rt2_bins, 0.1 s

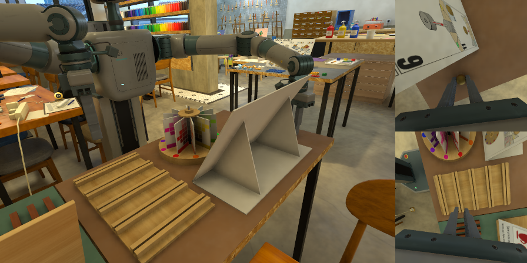R 515 -359 189, 0 0 -100, 95 -32 0, 18. L 764 303 19, 0 0 -100, -96 27 0, 29. Base. Camera 1090 -546 431, -65 63 -43, 71 70 -6

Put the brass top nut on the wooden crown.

0 128 128 128 128 128 128 220 126 128 130 128 128 130 255 128 128 128
